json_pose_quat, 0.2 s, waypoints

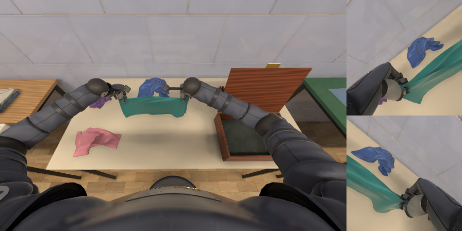R 575 -55 171, 0 0 -100, 100 2 0, 0, tips 14 38 123, 22 48 125, 3 49 124, -13 47 122, -28 49 109. L 570 276 172, 0 -1 -100, -100 -1 0, 0, tips 15 -37 125, 22 -52 126, 2 -51 125, -13 -48 122, -27 -49 109. Base. Head 0 57. Camera 120 0 707, 54 0 -84, 0 -100 0
{"right": {"position": [0.575, -0.055, 0.171], "rotation": [0.003, -0.702, -0.712, 0.000], "gripper": 0.000, "thumb": [0.014, 0.038, 0.123], "index": [0.022, 0.048, 0.125], "middle": [0.003, 0.049, 0.124], "ring": [-0.013, 0.047, 0.122], "little": [-0.028, 0.049, 0.109]}, "left": {"position": [0.570, 0.276, 0.172], "rotation": [0.003, 0.712, -0.702, 0.001], "gripper": 0.000, "thumb": [0.015, -0.037, 0.125], "index": [0.022, -0.052, 0.126], "middle": [0.002, -0.051, 0.125], "ring": [-0.013, -0.048, 0.122], "little": [-0.027, -0.049, 0.109]}, "base": [0.000, 0.000, 0.000], "head": [-0.001, 0.999]}

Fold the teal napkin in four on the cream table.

{"right": {"position": [0.583, -0.057, 0.185], "rotation": [0.003, -0.702, -0.712, 0.001], "thumb": [0.019, 0.071, 0.107], "index": [0.018, 0.029, 0.114], "middle": [0.004, 0.041, 0.120], "ring": [-0.013, 0.048, 0.122]}, "left": {"position": [0.577, 0.278, 0.185], "rotation": [0.002, 0.712, -0.702, 0.000], "thumb": [0.020, -0.074, 0.106], "index": [0.019, -0.031, 0.117], "middle": [0.005, -0.041, 0.120], "ring": [-0.013, -0.047, 0.122], "little": [-0.028, -0.050, 0.110]}}
